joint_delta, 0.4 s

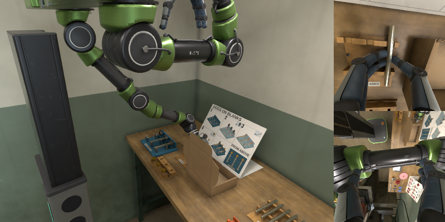R joints 0 78 130 0 112 0, 261 -220 1630, 0 0 -100, 100 0 0, 126, tips 0 -75 146, 12 74 147, -12 74 147. L joints -12 31 34 51 -64 68, 610 19 880, 12 -10 -99, -14 -99 8, 6, tips 0 12 145, 12 -12 147, -12 -12 146. Torso joints 835. Base. Camera -189 -737 1642, 55 74 -39, 80 -60 0

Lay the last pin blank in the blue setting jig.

R500501501500499500500 L514413753448381622494t500488495i500510496m500510496 B500500500
